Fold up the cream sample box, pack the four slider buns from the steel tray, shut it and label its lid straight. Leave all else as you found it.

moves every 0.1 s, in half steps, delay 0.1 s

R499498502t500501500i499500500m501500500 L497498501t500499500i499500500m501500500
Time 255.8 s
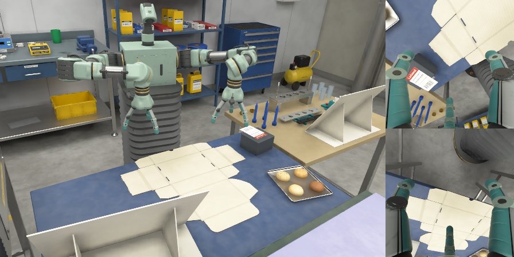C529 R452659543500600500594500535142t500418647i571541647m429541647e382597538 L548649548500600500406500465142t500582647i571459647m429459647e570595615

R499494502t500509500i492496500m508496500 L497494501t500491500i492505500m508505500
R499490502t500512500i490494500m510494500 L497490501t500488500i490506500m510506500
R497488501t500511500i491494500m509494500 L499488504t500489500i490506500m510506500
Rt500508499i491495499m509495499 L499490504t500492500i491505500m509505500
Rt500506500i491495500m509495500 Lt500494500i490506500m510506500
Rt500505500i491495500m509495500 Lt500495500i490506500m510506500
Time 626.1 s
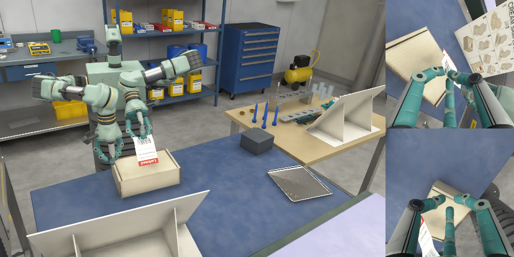C529 R433659474501600497458503591020t500482647i516509646m485509646e370606509 L459648498531567433529426439008t500503644i514492647m486492646e502592566

hold
hold
hold
hold
hold
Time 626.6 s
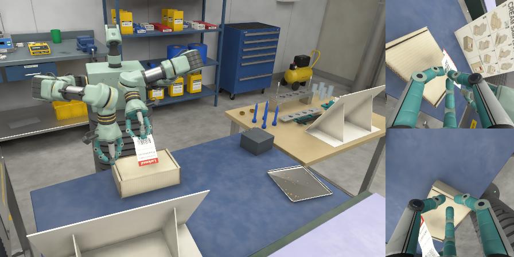C529 R433659474501600497458503591020t500482647i516509646m485509646e370606509 L459648498531567433529426439008t500503644i514492647m486492646e502592566

hold
hold
hold
hold
hold
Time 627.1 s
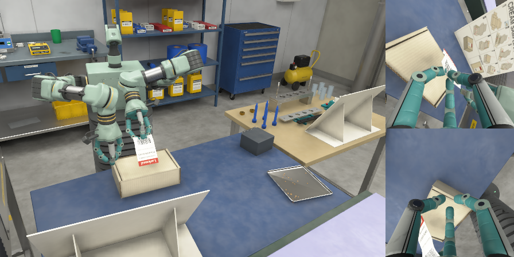C529 R433659474501600497458503591020t500482647i516509646m485509646e370606509 L459648498531567433529426439008t500503644i514492647m486492646e502592566

hold
hold
hold
hold
hold
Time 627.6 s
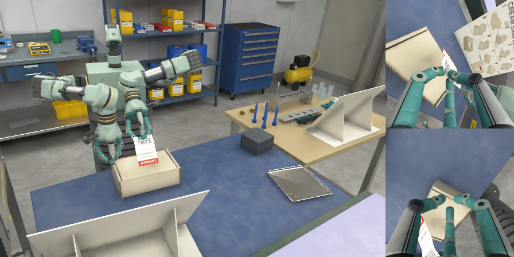C529 R433659474501600497458503591020t500482647i516509646m485509646e370606509 L459648498531567433529426439008t500503644i514492647m486492646e502592566

hold
hold
hold
hold
hold
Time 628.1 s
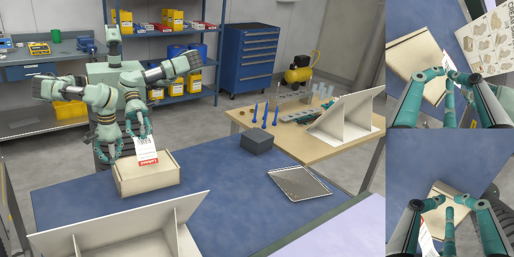C529 R433659474501600497458503591020t500482647i516509646m485509646e370606509 L459648498531567433529426439008t500503644i514492647m486492646e502592566

hold
hold
hold
hold
hold
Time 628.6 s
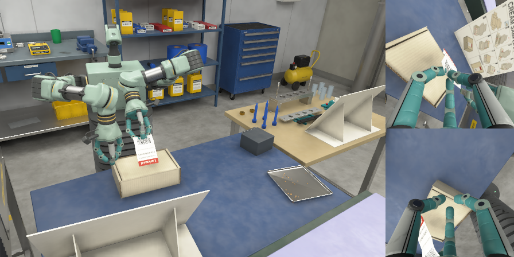C529 R433659474501600497458503591020t500482647i516509646m485509646e370606509 L459648498531567433529426439008t500503644i514492647m486492646e502592566

hold
hold
hold
hold
hold
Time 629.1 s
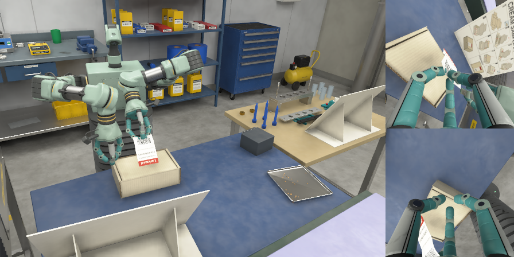C529 R433659474501600497458503591020t500482647i516509646m485509646e370606509 L459648498531567433529426439008t500503644i514492647m486492646e502592566

hold
hold
hold
hold
hold
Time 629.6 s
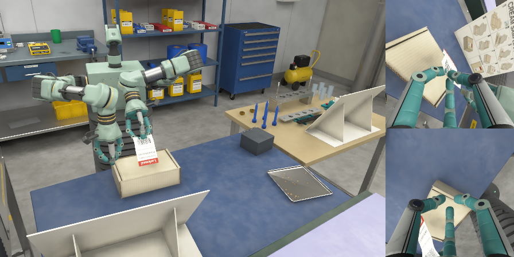C529 R433659474501600497458503591020t500482647i516509646m485509646e370606509 L459648498531567433529426439008t500503644i514492647m486492646e502592566

hold
hold
hold
hold
hold
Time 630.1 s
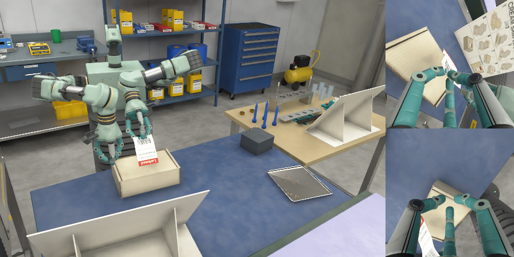C529 R433659474501600497458503591020t500482647i516509646m485509646e370606509 L459648498531567433529426439008t500503644i514492647m486492646e502592566

hold
hold
hold
hold
hold
